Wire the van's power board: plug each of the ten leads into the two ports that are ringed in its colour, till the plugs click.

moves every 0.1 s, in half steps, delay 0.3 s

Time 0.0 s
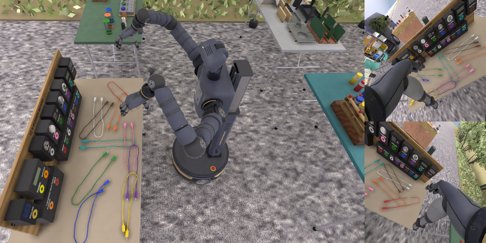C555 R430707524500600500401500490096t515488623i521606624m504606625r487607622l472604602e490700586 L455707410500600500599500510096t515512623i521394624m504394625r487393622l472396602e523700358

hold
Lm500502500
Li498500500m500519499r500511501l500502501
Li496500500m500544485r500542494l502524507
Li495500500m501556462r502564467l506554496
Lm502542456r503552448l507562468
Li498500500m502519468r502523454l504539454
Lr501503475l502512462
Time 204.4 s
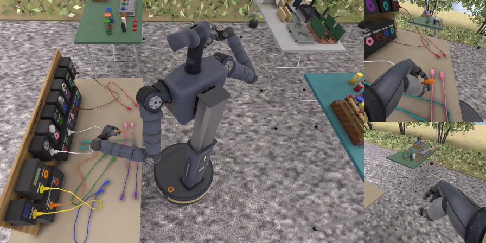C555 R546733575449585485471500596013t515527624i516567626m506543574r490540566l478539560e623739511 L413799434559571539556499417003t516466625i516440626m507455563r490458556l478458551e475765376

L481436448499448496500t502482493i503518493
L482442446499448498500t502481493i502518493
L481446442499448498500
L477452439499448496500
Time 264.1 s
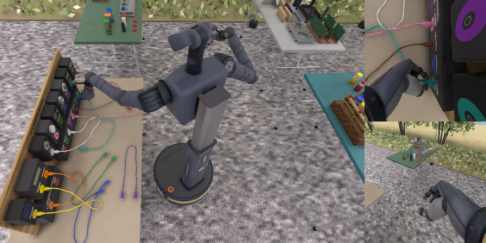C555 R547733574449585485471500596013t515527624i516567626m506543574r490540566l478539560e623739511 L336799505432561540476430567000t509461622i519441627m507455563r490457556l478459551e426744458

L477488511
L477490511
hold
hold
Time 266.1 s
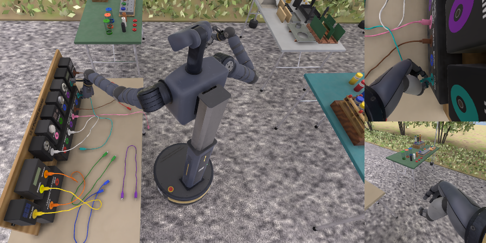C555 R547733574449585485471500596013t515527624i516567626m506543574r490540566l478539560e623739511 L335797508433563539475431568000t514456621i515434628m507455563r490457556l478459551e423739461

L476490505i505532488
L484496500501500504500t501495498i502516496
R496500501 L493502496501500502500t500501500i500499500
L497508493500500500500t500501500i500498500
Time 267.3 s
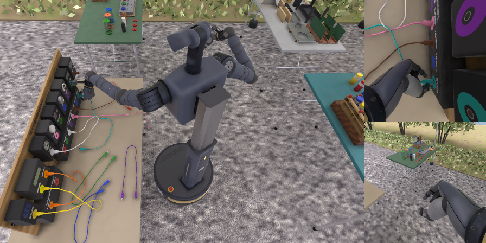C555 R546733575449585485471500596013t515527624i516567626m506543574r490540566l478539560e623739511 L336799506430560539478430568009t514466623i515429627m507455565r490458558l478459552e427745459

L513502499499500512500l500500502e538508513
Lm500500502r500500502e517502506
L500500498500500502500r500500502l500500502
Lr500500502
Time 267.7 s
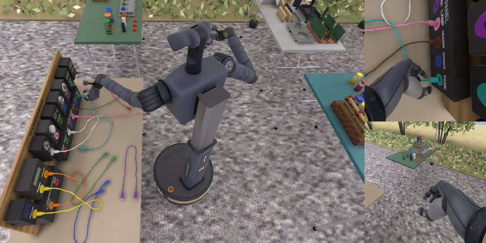C555 R547733575449585485471500596013t515527624i516567626m506543574r490540566l478539560e623739511 L342799507421547539492428569013t515473625i515433626m506457573r490459562l479461557e442752462

Lr500500502
L500502502t500497500i500503500
L496506499t500493498i501505499m500500499
L491508494t500496500i500502500m500499500
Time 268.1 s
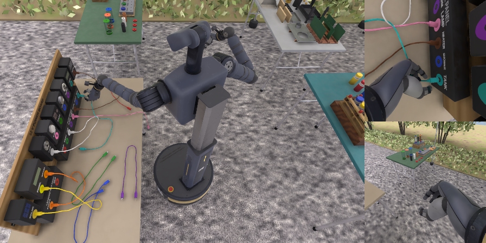C555 R546733575449585485471500596013t515527624i516567626m506543574r490540566l478539560e623739511 L342799507420545539494428569012t515472625i515434625m506457574r490460565l479461559e444752463

L493508494t500496500i500504500
L495506495i500502501m500500501
Lt500496500i500504500
L500500500t500499500i500501500e503496507
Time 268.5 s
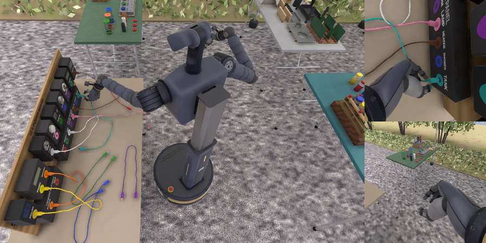C555 R547733575449585485471500596013t515527624i516567626m506543574r490540566l478539560e623739511 L341800507420545539494428569005t515467624i516438625m506457574r490460566l479461559e444752463

L498498501t501490497i502510497m500500498r500500499l500500499
L495496505t499499500i500503500m500500499r499500500l501500500
L491494504t500495498i501505498r500500499
L488492505t501488496i502512496m500500497r500500497l500499498
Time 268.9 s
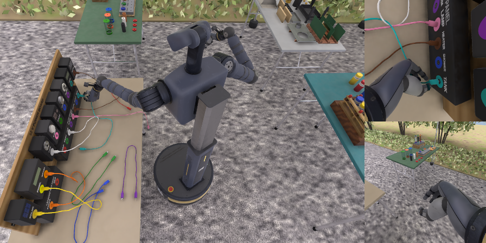C555 R547733575449585485471500596013t515527624i516567626m506543574r490540566l478539560e623739511 L341801506420545539494428569001t515464624i516441625m506456575r490460566l479461559e443752463

L485492503t503477490i504523489l500500497e489486510
L482492500t502482493i503518492m500500497r500500497
L475492500t502489496i502512495m500500497r500500497l501500498
L469492499t501496499i501507498m500500497l500499498
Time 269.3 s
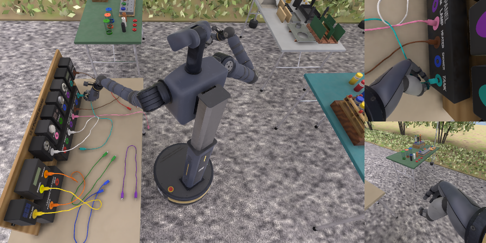C555 R547733575449585485471500596013t515527624i516567626m506543574r490540566l478539560e623739511 L340800507420545539494428569000t515461623i516444625m506456574r490460565l479461559e442750464

L464490498t502498500i501504499m500500498r500499499l500499499e473480508
R492500500 L458488496m500501500e473478508
L458486496
hold
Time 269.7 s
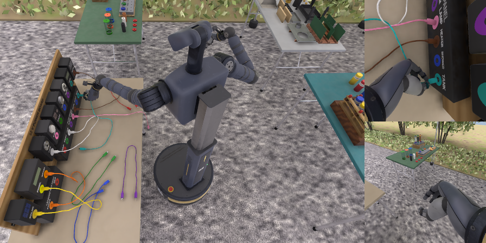C555 R547733575449585485471500596013t515527624i516567626m506543574r490540566l478539560e623739510 L340800508421546539493428569000t514459623i516444624m506456569r490460561l479460555e441749465

Li501507498m500500501r500500501l500500501
hold
L460486495
L461480493
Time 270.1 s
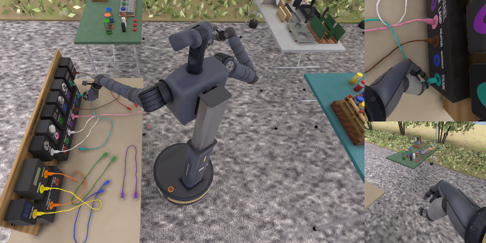C555 R548733575449585485471500596013t515527624i516567626m506543574r490540566l478539560e623739511 L339801508421547539492429570000t513458623i516441625m506457569r490459561l479460555e440747466

L461476491
R492498498
hold
R494498499 L467492500
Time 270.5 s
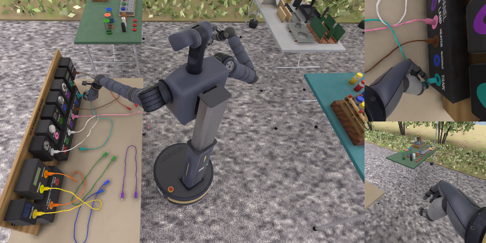C555 R547733575449585485471500596013t515527624i516567626m506543574r490540566l478539560e623739511 L339801508421547539492429570000t512458623i516441625m506457570r490459562l478460556e440747466

R494500501 Lt502497499i501508498
L467490498t503496499i502509498
hold
Lt502498499i501507498
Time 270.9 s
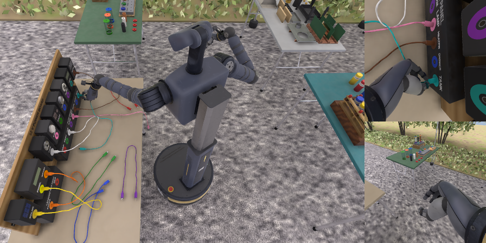C555 R547733575449585485471500596013t515527624i516567626m506543574r490540566l478539560e623739511 L338799507421547539492428569000t513459623i516442625m506457570r490459562l478460556e441747466

L469492499
L479498501e486504489
L493502503e495512485
L501506502t502502500i501503499m500500501r500500501l501501501e503512488
L505508503t501508501i499496500m500500502r499500502l501501503e509508496
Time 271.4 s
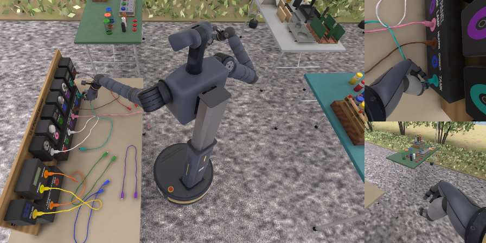C555 R547733575449585485471500596013t515527624i516567626m506543574r490540566l478539560e623739511 L338799507421547539492428569000t513459623i516442625m506457570r490459562l478460556e441747466

L507506504t501512501i499491501r500501503
Lt500512501i499490501m500500502r500501503l500500502
Lt500508501m500500503r500500502l500500501
Lt500503500r500500501l500500501
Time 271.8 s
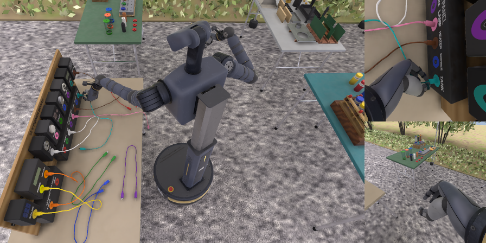C555 R546733575449585485471500596013t515527624i516567626m506543574r490540566l478539560e623739511 L339800507420545539493428569000t515464623i516442624m506457571r490459563l479461558e442750464

Lm499499503
L502500499
L507494497
L515484495m501500500e518514494
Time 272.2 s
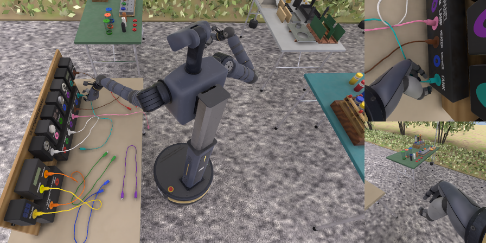C555 R546733575449585485471500596013t515527624i516567626m506543574r490540566l478539560e623739511 L340800507420545539494428569013t515473624i515433625m507457574r490460566l479461559e442750464

L535468484498500500500m500500499e534532477
L556456470496500499500e545548459
L572450455492502498500m500500499e545556441
L579452445486502499500e536554428
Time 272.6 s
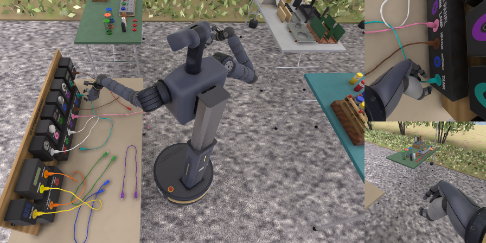C555 R546733575449585485471500596013t515527624i516567626m506543574r490540566l478539560e623739511 L342798506420545539494428569014t515473624i515433625m506456575r490460566l479461560e444752464

L579462436484504498500e524550417
L576470432482504498500e510544408
L573476425480504497500e511536410
L572482421480504497500e524528424
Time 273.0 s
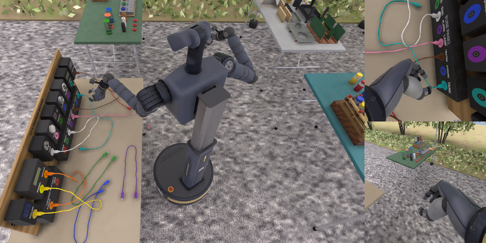C555 R547733575449585485471500596013t515527624i516567626m506543574r490540566l478539560e623739511 L358788496421549537494434575014t515473624i515433625m506456574r490460566l479461560e454762452

L571488418480502497500
L567492415480502497500
L562498412480502497500
L557504409478502497500
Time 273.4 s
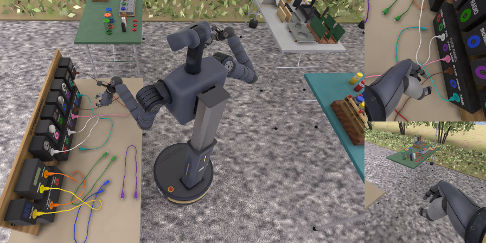C555 R546733575449585485471500596013t515527624i516567626m506543574r490540566l478539560e623739511 L374783480423555532495445583014t515473624i515433625m506456574r490460566l479461560e458770434

L553510408478502497500
L551514407478504499500
L547518406476504498500e543496414
L541522405476502496500e537490412
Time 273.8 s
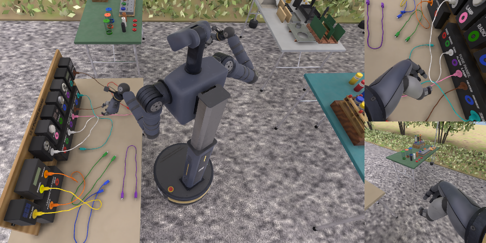C555 R547733575449585485471500596013t515527624i516567626m506543574r490540566l478539560e623739511 L387783462425561525496458590014t515473624i515433625m506456574r490460566l479461560e469774420

L531528405476502496500e535484414
L523534405476502498500e531478415
L510540408476502498500
L495544410476502496500
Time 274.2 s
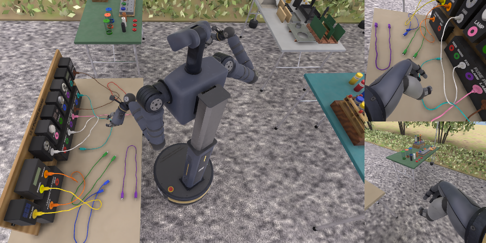C555 R547733575449585485471500596013t515527624i516567626m506543574r490540566l478539560e623739511 L397788442427566517498473596014t515473624i515433625m506456574r490460566l479461560e478773402

L473548415478504497500
L450548424480504497500e473486457
L427542444486502499500e452496478
L413534461492500498500e441502496
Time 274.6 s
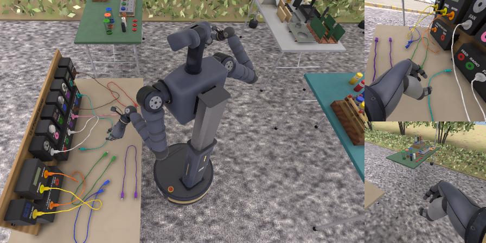C555 R547733575449585485471500596013t515527624i516567626m506543574r490540566l478539560e623739511 L398797422429570506500491600014t515473624i515433625m506456574r490460566l479461560e484768386

L413522477e438506508
L420510489498500500500e441506513
L437502495e454504514
L455498498e467502511
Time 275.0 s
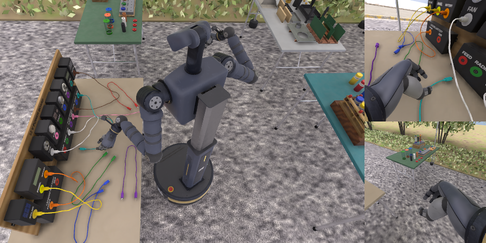C555 R546733575449585485471500596013t515527624i516567626m506543574r490540566l478539560e623739511 L382805410429571501501500600014t515473624i515433625m506456574r490460566l479461560e475767380

L475498500e480500508
L489498502
hold
hold
